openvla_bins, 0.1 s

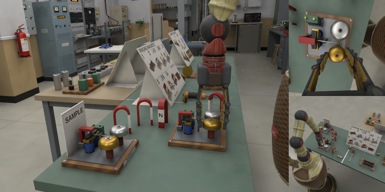R 210 77 783, 5 95 31, 99 -1 -14, 56. Base. Camera 400, -5 -95 -31

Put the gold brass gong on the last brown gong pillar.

128 128 128 128 128 128 137 128 128 128
